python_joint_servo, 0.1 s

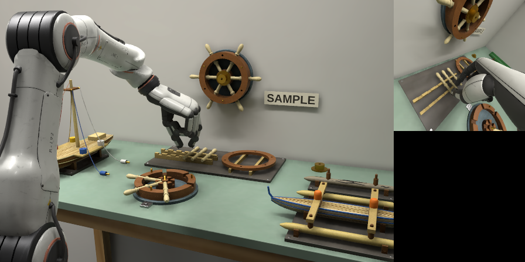R joints -13 19 87 -62 78 74, 706 17 74, 11 2 -99, 40 -92 2, 0, tips 30 57 177, 30 92 178, 8 51 103, -13 47 96, -28 48 88. Torso joints 253. Base. Camera -350 -477 436, 89 38 -27, 38 -92 -3
arm.servo_j([-0.224, 0.334, 1.518, -1.089, 1.353, 1.296])
arm.gripper.move(0.000)
arm.move_thumb(0.030, 0.057, 0.177)
arm.move_index(0.030, 0.092, 0.178)
arm.move_middle(0.008, 0.051, 0.103)
arm.move_ring(-0.013, 0.047, 0.096)
arm.move_little(-0.028, 0.048, 0.088)
torso.move(0.253)
base.move(0.000, 0.000, 0.000)

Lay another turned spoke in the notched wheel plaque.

arm.servo_j([-0.255, 0.491, 1.311, -1.196, 1.634, 1.364])
arm.move_thumb(0.030, 0.057, 0.176)
arm.move_ring(-0.014, 0.046, 0.096)
arm.move_little(-0.027, 0.048, 0.088)
